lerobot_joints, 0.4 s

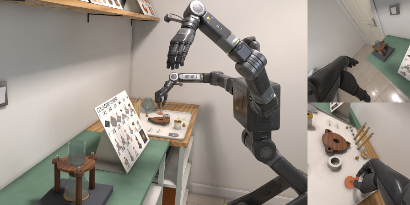R joints 100 83 -96 81 118 -56 -46, 496 -499 63, 3 2 -100, 82 58 4, 2, tips 15 34 124, 16 59 125, 6 44 72, -10 40 63, -21 39 57. L joints 150 40 -111 50 75 -109 54, 519 480 468, 0 0 -100, -47 -88 0, 96, tips 15 12 123, 21 -106 124, 4 -106 125, -13 -107 122, -28 -104 102. Torso joints 200. Base. Camera 651 1663 597, -5 -97 -23, -100 3 6
{"right_j1.pos": 100.1, "right_j2.pos": 82.7, "right_j3.pos": -95.9, "right_j4.pos": 80.9, "right_j5.pos": 118.0, "right_j6.pos": -56.4, "right_j7.pos": -46.3, "right_grip.pos": 2, "right_thumb_x.pos": 15.2, "right_thumb_y.pos": 34.1, "right_thumb_z.pos": 124.2, "right_index_x.pos": 16.0, "right_index_y.pos": 59.1, "right_index_z.pos": 125.4, "right_middle_x.pos": 6.4, "right_middle_y.pos": 43.6, "right_middle_z.pos": 71.9, "right_ring_x.pos": -9.7, "right_ring_y.pos": 40.4, "right_ring_z.pos": 63.2, "right_little_x.pos": -21.1, "right_little_y.pos": 38.9, "right_little_z.pos": 57.4, "left_j1.pos": 150.4, "left_j2.pos": 39.9, "left_j3.pos": -110.6, "left_j4.pos": 50.2, "left_j5.pos": 74.6, "left_j6.pos": -108.5, "left_j7.pos": 54.1, "left_grip.pos": 100, "left_thumb_x.pos": 15.1, "left_thumb_y.pos": 12.0, "left_thumb_z.pos": 123.1, "left_index_x.pos": 21.1, "left_index_y.pos": -105.7, "left_index_z.pos": 124.2, "left_middle_x.pos": 4.0, "left_middle_y.pos": -106.2, "left_middle_z.pos": 125.3, "left_ring_x.pos": -12.5, "left_ring_y.pos": -106.9, "left_ring_z.pos": 121.5, "left_little_x.pos": -28.1, "left_little_y.pos": -104.4, "left_little_z.pos": 102.2, "t1.pos": 200.3, "forward.pos": 0.0, "left.pos": 0.0, "turn_left.pos": 0.0}

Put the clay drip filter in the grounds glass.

{"right_j1.pos": 103.9, "right_j2.pos": 82.7, "right_j3.pos": -95.2, "right_j4.pos": 82.2, "right_j5.pos": 115.7, "right_j6.pos": -60.0, "right_j7.pos": -42.3, "right_grip.pos": 0, "right_thumb_x.pos": 16.2, "right_thumb_y.pos": 41.9, "right_thumb_z.pos": 122.4, "right_index_x.pos": 17.1, "right_index_y.pos": 52.3, "right_index_z.pos": 123.6, "right_middle_x.pos": 6.4, "right_middle_y.pos": 43.7, "right_middle_z.pos": 67.5, "right_ring_x.pos": -9.7, "right_ring_y.pos": 40.4, "right_ring_z.pos": 60.3, "right_little_x.pos": -20.1, "right_little_y.pos": 38.8, "right_little_z.pos": 54.9, "left_j1.pos": 150.4, "left_j2.pos": 39.9, "left_j3.pos": -110.6, "left_j4.pos": 50.2, "left_j5.pos": 74.6, "left_j6.pos": -108.5, "left_j7.pos": 54.1, "left_grip.pos": 100, "left_thumb_x.pos": 15.1, "left_thumb_y.pos": 12.0, "left_thumb_z.pos": 123.1, "left_index_x.pos": 21.1, "left_index_y.pos": -105.7, "left_index_z.pos": 124.2, "left_middle_x.pos": 4.0, "left_middle_y.pos": -106.2, "left_middle_z.pos": 125.3, "left_ring_x.pos": -12.5, "left_ring_y.pos": -106.9, "left_ring_z.pos": 121.5, "left_little_x.pos": -28.1, "left_little_y.pos": -104.4, "left_little_z.pos": 102.2, "t1.pos": 200.4, "forward.pos": 0.0, "left.pos": -0.1, "turn_left.pos": 0.0}
